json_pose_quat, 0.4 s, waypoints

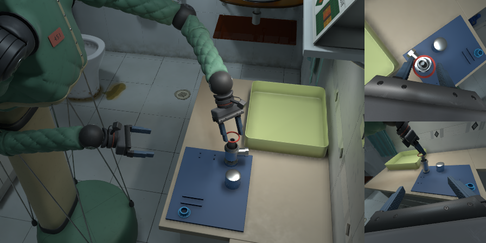R 456 -114 965, 90 32 -31, 34 -94 0, 110. L 751 -2 943, 30 -34 -89, -75 -66 0, 58. Camera 821 -1106 2050, -17 71 -69, 98 20 -3
{"right": {"position": [0.456, -0.114, 0.965], "rotation": [0.100, -0.796, -0.141, -0.580], "gripper": 0.110}, "left": {"position": [0.751, -0.002, 0.943], "rotation": [0.096, 0.888, -0.398, 0.209], "gripper": 0.058}}

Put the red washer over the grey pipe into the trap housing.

{"right": {"position": [0.456, -0.115, 0.965]}, "left": {"position": [0.751, -0.005, 0.942], "gripper": 0.056}}
